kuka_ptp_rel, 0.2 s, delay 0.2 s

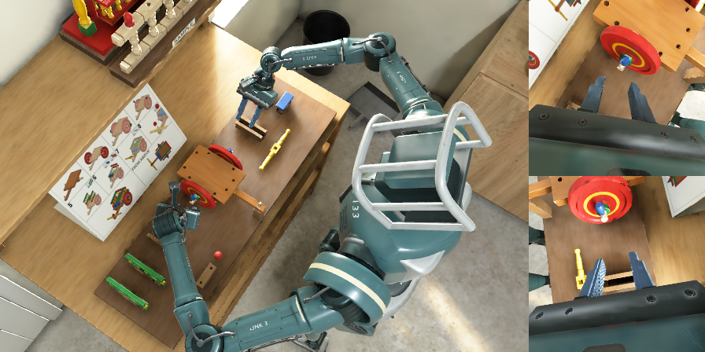R joints 77 42 -95 74 -61 58 -71, 541 -160 139, 1 58 -81, 100 0 1, 38. L joints 60 51 -70 93 -92 60 -36, 519 181 141, 19 -48 -85, -94 -35 -1, 38. Torso joints 467. Base. Camera 140 535 1547, 16 -37 -92, -84 -54 7

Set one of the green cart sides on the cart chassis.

R: PTP_REL {A1 -0.36, A2 1.29, A3 1.12, A4 -6.23, A5 0.81, A6 4.65, A7 -6.20}
L: PTP_REL {A1 -1.43, A2 4.17, A3 0.31, A4 3.97, A5 -3.85, A6 -2.86, A7 8.86}
